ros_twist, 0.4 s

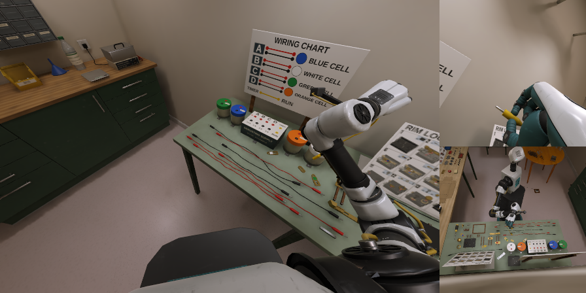R 386 -521 410, 34 -70 -63, 13 -62 77, 1, tips 19 35 106, 19 56 108, 6 45 62, -10 43 56, -22 42 51. Base. Head -9 49. Camera 80 -11 659, 64 -10 -76, -15 -99 0

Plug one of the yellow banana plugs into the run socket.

twist: {linear: {x: -0.015, y: -0.012, z: 0.000}, angular: {x: 0.01, y: -0.01, z: 0.00}}
gripper: {position: 0.000}
thumb: {thumb_x: 0.000, thumb_y: 0.000, thumb_z: 0.000}
index: {index_x: 0.000, index_y: 0.000, index_z: 0.000}
middle: {middle_x: 0.000, middle_y: 0.000, middle_z: 0.000}
ring: {ring_x: 0.000, ring_y: 0.000, ring_z: 0.000}
little: {little_x: 0.000, little_y: 0.000, little_z: 0.000}
cmd_vel: {linear: {x: 0.013, y: 0.009}, angular: {z: 0.009}}
head: {pan: 0.00, tilt: 0.00}
